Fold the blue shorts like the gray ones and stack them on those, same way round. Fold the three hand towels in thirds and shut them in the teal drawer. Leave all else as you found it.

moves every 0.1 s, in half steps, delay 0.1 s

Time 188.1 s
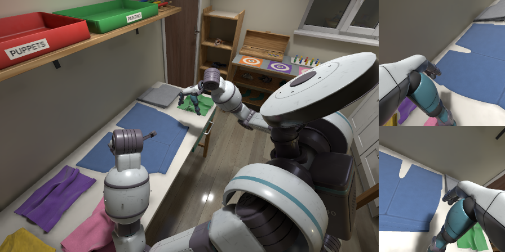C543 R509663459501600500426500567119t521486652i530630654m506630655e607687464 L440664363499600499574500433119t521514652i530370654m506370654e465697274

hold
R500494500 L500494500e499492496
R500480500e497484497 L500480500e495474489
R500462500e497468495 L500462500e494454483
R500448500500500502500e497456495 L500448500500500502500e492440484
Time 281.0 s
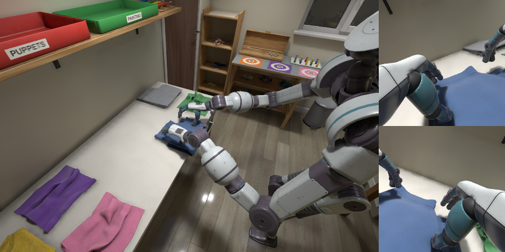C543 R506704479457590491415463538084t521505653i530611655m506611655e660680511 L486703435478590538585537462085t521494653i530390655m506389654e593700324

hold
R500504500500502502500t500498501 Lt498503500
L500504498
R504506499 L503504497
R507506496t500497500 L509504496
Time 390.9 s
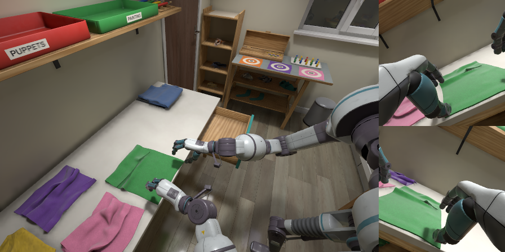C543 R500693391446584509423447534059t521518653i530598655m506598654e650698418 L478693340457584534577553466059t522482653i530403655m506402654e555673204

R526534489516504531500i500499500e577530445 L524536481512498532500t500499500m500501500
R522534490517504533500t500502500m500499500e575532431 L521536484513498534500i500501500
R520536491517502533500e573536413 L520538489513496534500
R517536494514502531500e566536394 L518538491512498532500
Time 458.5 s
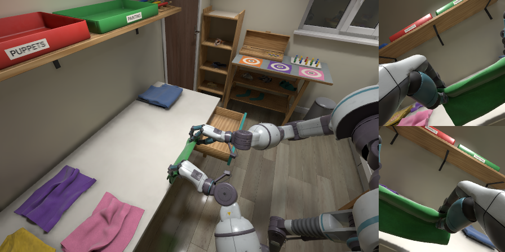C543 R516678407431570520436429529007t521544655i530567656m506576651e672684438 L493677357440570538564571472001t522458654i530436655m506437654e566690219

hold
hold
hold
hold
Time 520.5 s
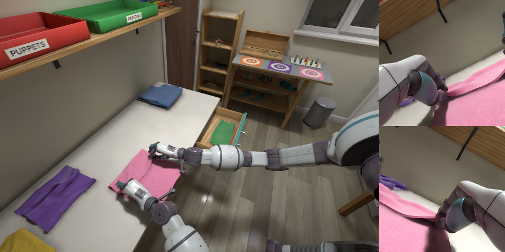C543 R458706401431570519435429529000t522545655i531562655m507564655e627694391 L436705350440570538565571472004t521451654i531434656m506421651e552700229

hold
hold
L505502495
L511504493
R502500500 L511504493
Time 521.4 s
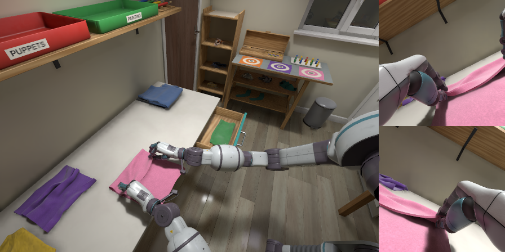C543 R459706401431570519435429529000t522545655i530563655m506564654e627695391 L438706349440570538565571472003t521451654i532434656m506422651e554701228

R500494500t500505499i501502499m501502500 L500492500t500506501i495492500m500507503e493496496
R502492500t500502499i500504499m500505500 L500492500t503511501i496492498m500502502e495496497
R504490499t500502499m500502500 L502492500t502505500i498497498m500502500e497498497
R507490496t500498499i500505499m500506500 L508492498t501505500i500497499m500496499e503502495
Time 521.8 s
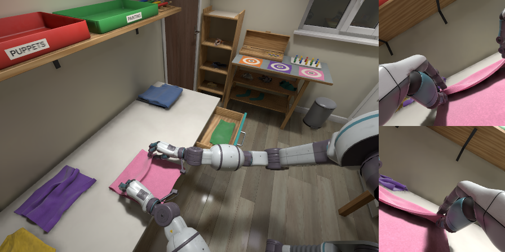C543 R459705401431570519435429529001t522547654i530569655m506569654e628694392 L438704348440570537565571471011t521458653i529426655m506428655e553700226

R515492494t500499499i500502499m500501500 L513492495500500502500t499500500i501501500m500498499e510504491
R524490490502500501500t500495500i500504500m500503500 L520488489t499503500i501497501m500495500e515506486
R531488486503500503500i500501501 L530486486503500503500t500502500i500498500e520508482
R539484482502500508500t500494501i500504501m500505500 L539486484504500507500t500505500i500495500m500494500
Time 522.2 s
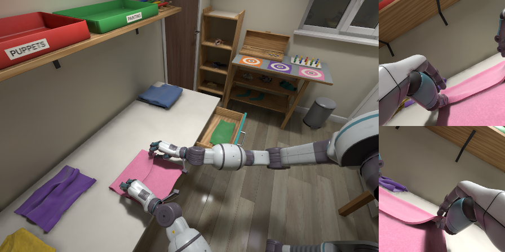C543 R463703400431570519436429528007t522545653i530573654m506572654e632695392 L442702347439570538564571471016t521460653i530424654m506424654e556701224

R546480480505500511500t500498500i500501500m500502500 L545482480505500511500t500501500i500499500m500499500
R556478475505500513500t500495500i500504500m500504500 L552478478505500513500t500504500i500496500m500497500
R561476472505500513500t500499500i500501500m500501500 L556476475505500513500t500501500i500498500m500499500
R565480471505500513500t500496500i500504500m500504500 L561480474505500513500t500505500i500495500m500495500e572522482
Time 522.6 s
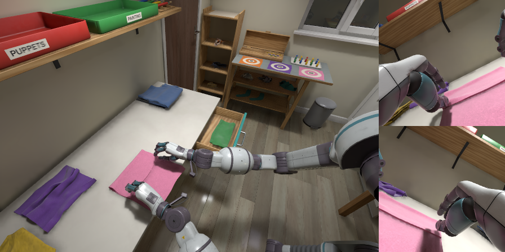C543 R471699396427565521440424526014t521541653i530575654m506575654e640699387 L450698343435565540559576474022t521463653i530421654m506421654e564705221

R564486469506500515500t500499500i500501500m500501500 L561486472506498515500t500501500i500499500m500498500e583524485
R566496469506500517500t500495500i500504500m500504500 L565498471508498516500t500504500i500496500m500496500e602526497
R566502469509502518500t500499500i500501500m500501500 L565504471509500518500t500501500i500499500m500499500e611524498
R565506471509502518500t500496500i500504500m500504500 L563508472507500519500t500505500i500496500m500496500e597516494
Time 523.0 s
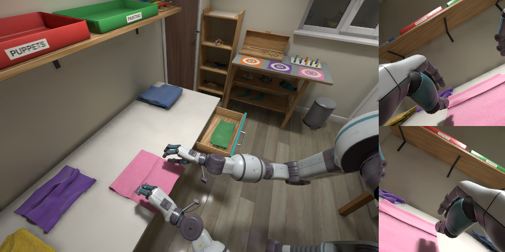C543 R486695389420555523449417522022t521537653i530579655m506579654e657707367 L464695337428554543550584478030t521467653i530416654m506416654e586710217

R560508474507502519500t500494500i500507500m500506500e540534327 L558510475506500517500t500507500i500493500m500493500e576508483
R545510480505500513500t500490500i500510500m500510500e521522346 L543510483505500513500t500510500i500490500m500490500e549502481
R522510490503500505500t500489500i500511500m500511500 L521506493t500509500i500491500m500491500e522500490
R504504499t500489500i500510500m500510500 L504502499
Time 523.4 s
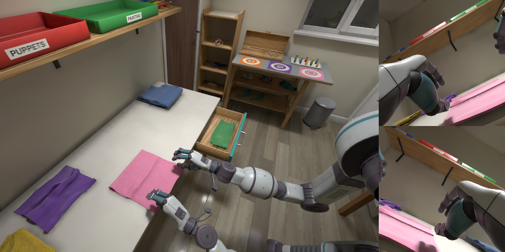C543 R496696384415546525458411518034t521531653i530586655m506585654e663711343 L474695333423545545541589481043t521474653i530410654m506410654e596711214

Rt500493500e492502475 L499502502
hold
hold
hold
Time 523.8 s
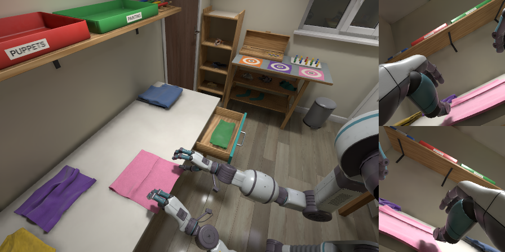C543 R497696384414545526459411518054t521521653i530595655m506595655e662712337 L475696333423544545540590481054t521479653i530404654m506404654e597711213

Re497502486
hold
hold
hold
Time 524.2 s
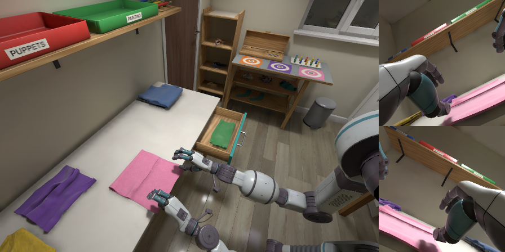C543 R497697384414545526459411518054t521521653i530595655m506595655e662712335 L475696333423544545541590481054t521479653i530404654m506404654e597711213

hold
Re498500490
hold
hold
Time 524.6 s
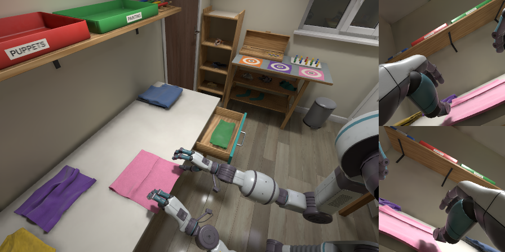C543 R497696384414545526459411518054t521521653i530595655m506595655e661712334 L475696333423544545540590481054t521479653i530404654m506404654e597711213

hold
R500500500e498502492
Re498502490
hold
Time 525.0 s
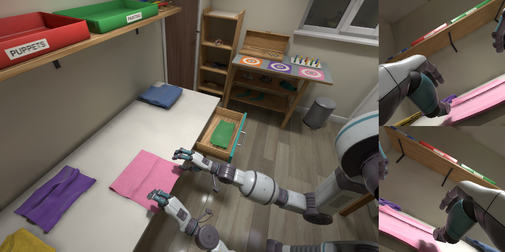C543 R497697384414545526459411518054t521521653i530595655m506595655e661712333 L475696333423544545540590481054t521479653i530404654m506404654e597711213

hold
R505502497501500504500t500499500i500501500m500501500 L505502497502500501500t501501500m500499500e503498495
R524508488504500509500e535494514 L522508490504500509500e508496475
R539514482506500515500e557492529 L539514484506500515500e505492455
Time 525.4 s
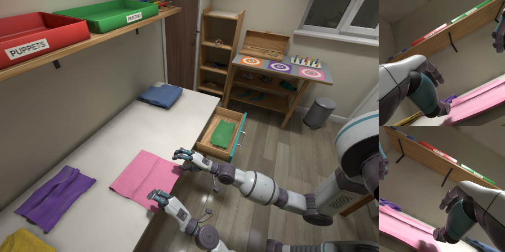C543 R498697383414543526460410517055t521520653i530596655m506596655e663712333 L475696332422543546540590482055t521479653i530404654m506404654e598711211

R545520482506500517500e561490538 L539518484506500515500
R539526484506500515500e551488537 L531524486505500513500
R526530487505500513500e534490535 L524532490505500513500
R520542491505500511500 L518540491505500513500
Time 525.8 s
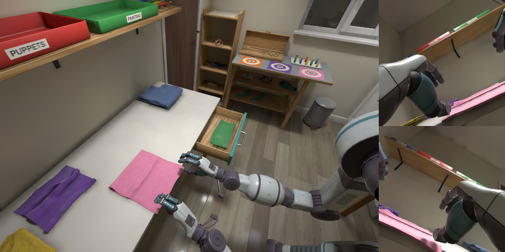C543 R506700380410533528470406513056t521520653i530596655m506596655e674710340 L483699329418533547530594486056t522480653i530404654m506403655e595708201

R515546492505500511500 L513546495505500511500
R509542496504500509500 L509542496504500509500
R503526497503500505500 L504526499503500505500
hold
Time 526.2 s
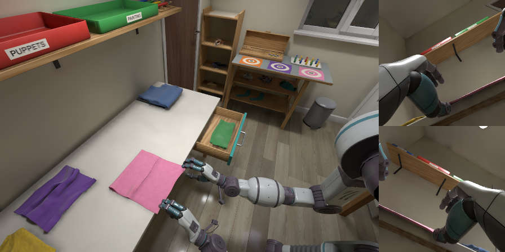C543 R509708378408525529477403510056t521520653i530596655m506596655e675709345 L486708328416525548522597490056t522480653i530404654m506403655e589707198

L500500500
hold
hold
R491518506500500502500 L491516504501500504500
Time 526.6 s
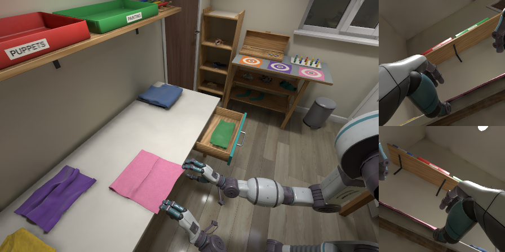C543 R508709378408525529477403510056t521520653i530596655m506596655e675709345 L486708328416524548522597490056t522480653i530404654m506403655e589707198

R482532511501500506500 L482530509501500506500
R477538514504500507500 L474536511501500506500
R475532515504500507500 L472530511501500506500
R474526513 L472524511501500506500
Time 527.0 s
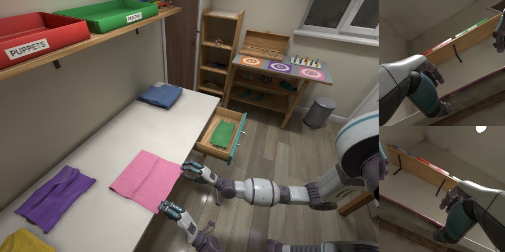C543 R506713380407521530481402509056t521520653i530596655m506596655e671709348 L483712329415521549519598491056t522480653i530404654m506403655e585707200

R472520511500500502500 L470518514e478502526
R472516511500500502500 L470516514502500501500
R476514510 L474516511
R482512509 L479512507500500500500
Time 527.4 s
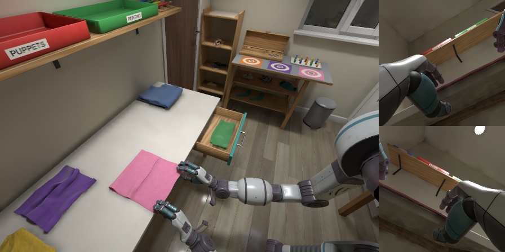C543 R499719383406518530484402507056t521520653i530596655m506596655e662710352 L476717332414517549516599493056t522480653i530404654m506403655e578707207

R489512505 L489510505
R496508501 L497506503
hold
L500500500
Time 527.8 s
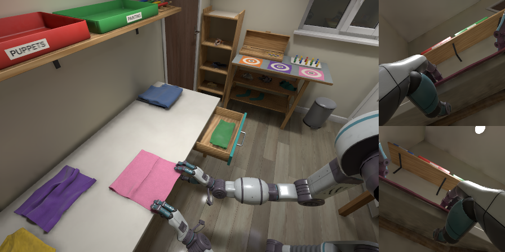C543 R497720384406518530484402507056t521520653i530596655m506596655e660710353 L474719333414517549516598493056t522480653i530404654m506403655e576707208

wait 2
R500502500
R500504500 L500502500
hold
R500504500
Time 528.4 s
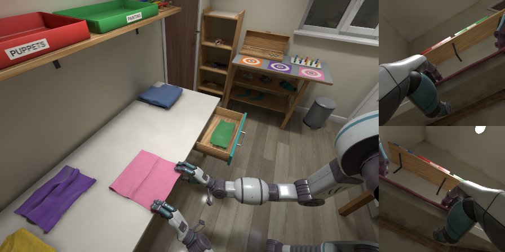C543 R497721384406518530483402507056t521520653i530596655m506596655e660710353 L474719333414517549516598493056t522480653i530404654m506403655e576707208

L500502500
R500504500
hold
hold
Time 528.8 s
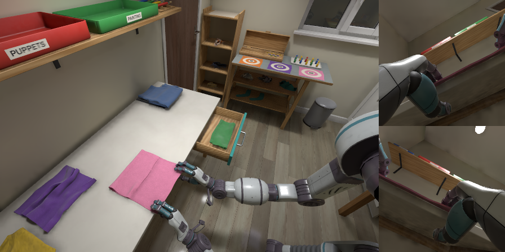C543 R497721384406518530484402507057t521520653i530597655m506598655e660710353 L474719333414517549516598493056t522480653i530404654m506403655e576707208

Ri499499500m500498500 L500502500
R498502500
R498504500 L500502500
Ri500498500m500497499 Lm500501500
R500502500
Rm500496499
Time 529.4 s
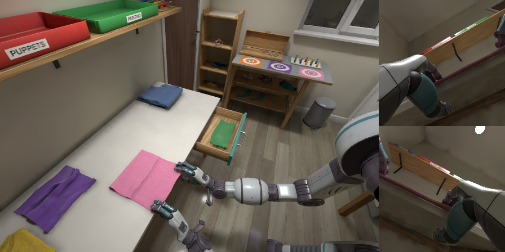C543 R497721384406518530484402507057t521520653i530597655m506598654e660710353 L474720333414517549516598493056t522480653i530404654m506403655e576707208

hold
Ri500498500m500496499
Rm500495499 L500502500i500500501
R504502499 L504502499
R508502498 L509502496
R509504496 L511502495m501502500
R509504496 L511500495i500501499
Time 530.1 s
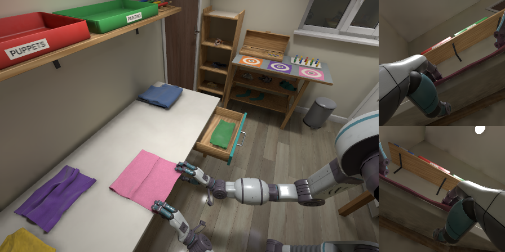C543 R498721383406518530484402507056t521520653i530597655m506597654e661710353 L475720332414518549516598493057t522480653i530403655m506402655e577707207

R509504496i501497500m501495500 L511500495m500503499
R509502496 L511502495
Rm501494499 L508502498
R504504499i500498499
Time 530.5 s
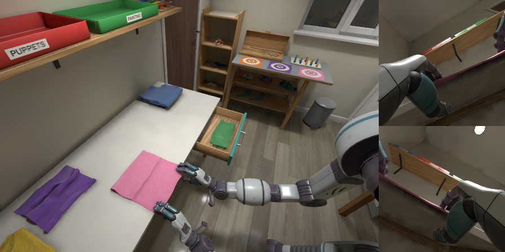C543 R500721383406518530484402507056t521520653i530596655m506597655e663710352 L477720331415517549516598493057t522480653i530403655m506403655e578707206

Lm500503499
L500502500i500501500
Rt500502500i499498500m499497499 Lt500498500i500502500m500503500
R502504500t501504499m499498499 L502500500t500497500m500501500
R504502499500500500500t501512499i499493500m499495499 L502498500t501487498i500508499m500504499
R504500499t500502500i500498500m500499500 L502498500t500498500i500503500m500503500
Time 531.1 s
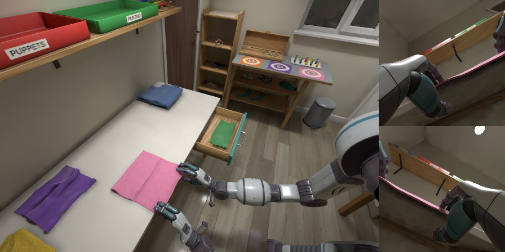C543 R500721382406518530484402507053t521522653i530595654m506597654e663710352 L478720331415517549516598493054t522478653i530404655m506404654e579707205

R504498499t500502500i500495500 L501496498t499497500i500505500m500505500
R504498499t500501500i500497500m500498500 L503496497t499500501i500504501
R505494497t501512498i500491499m500495499 L503494497i500505500m500505500
R505494497t500500501i500498500m500497500 L504494499t500497500i500506500m500505500
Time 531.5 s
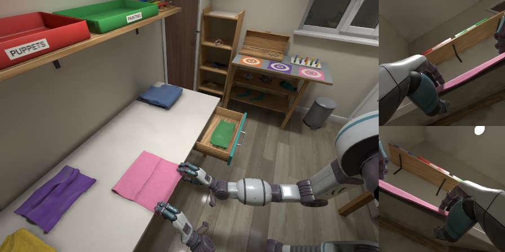C543 R501721382406518530484402507046t522527653i530593655m506595655e664710351 L478719331415518549516598493044t521473653i530409655m506408654e579707205

R503494497t499501501i500496500m500495500 L504492499t500496500i500507499m500505500
R502496500t499499501i500496500m500493500 L502494500t500496500i500506500m500505500
R502494500t500503500i500494500m500490500 L502494500i500505500m500505500
R502494500t500504500i500495500m500489500 L502494500t500496500i500505500m500505500
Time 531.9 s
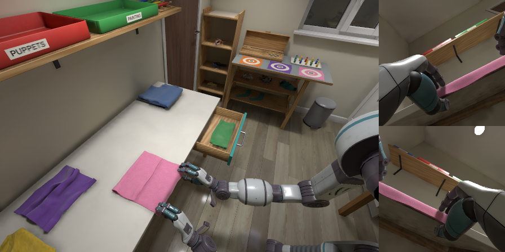C543 R502719382406518530484402507039t521530653i530588655m506590655e665710351 L479718331415518549516598493035t522470653i530415654m506413654e580707204

R502494500t500504500i500495500m500494500 L502494500t500496500i500506500m500505500
R502494500t500504500i500495500m500494499 L500494498t500496500i500506500m500505500
R502494500t500505500i500495500m500493499 L500494500t500496500i500505500m500505500
R502494500i500495500 L502494500t500496500i500505500m500505500
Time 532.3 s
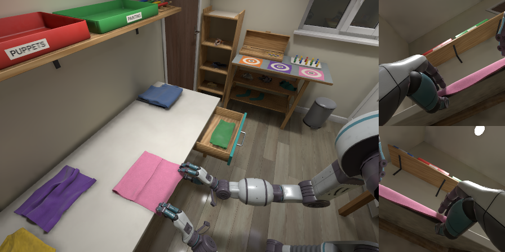C543 R502718382406518530484402507027t522534653i530582655m506582655e666710351 L479716330415518549516598493025t522465653i530421655m506419655e580707204

R502496500t500505500i500495500m500495500 L502494500t500496500i500505500m500505500
R500494500t500504500i500495500m500495500 L502494500t500495500i500505500m500505500
R500494500t500504500i500495500m500494500 L502494500t500495500i500505500m500505500
R500494500t500505500i500495500m500494500 L502494500t500495500i500506500m500505500
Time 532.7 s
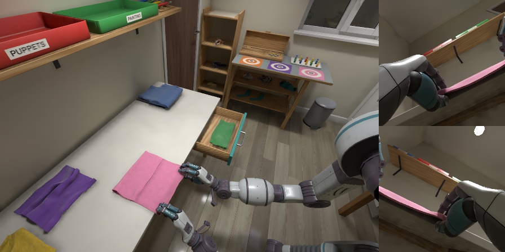C543 R502717382406518530484402507016t522540653i530576655m506576655e666710351 L479715330414517549516598493014t522461653i530427655m506425655e580706203

R502494500t500505500i500494500m500494500 L500494500t499495500i500507500m500506500
Rt500505500i500494500m500493499 L500496500t500494500i500508499m500506500
Rt499505500i500494500m500493499 Lt500497499i500504498m500506499
Rt499505500i500493499m500493499 Lm500506499
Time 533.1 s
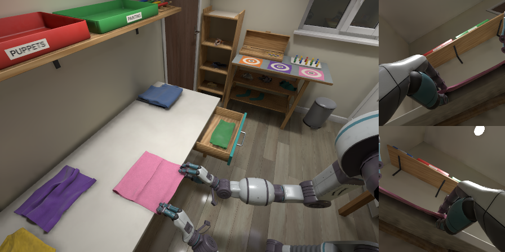C543 R502715381406518530484402507004t522545653i530570655m505570655e667710350 L480714330414517549516598493009t520460655i530430656m506431655e581706203

Rt500506499i500492499m500493499 Lm500506500
Rt500508499i500496499m501497499
Rt501517494i500487495m501493496 Lt501489497i500505498m500503498
Rt503532488i499477491m501488494 Lt503475492i499514495m501507495
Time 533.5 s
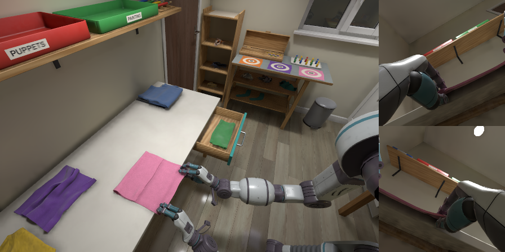C543 R503715381406517530484402507001t521545655i530567656m506567656e667710350 L480713330414517549516598493004t521459654i530433654m506435656e581706203

Rt505543480i498470486m501484492 Lt504463485i499522490m501512492
Lt505463483i499523489
Ri494473487 Lm501513493
Ri496471486
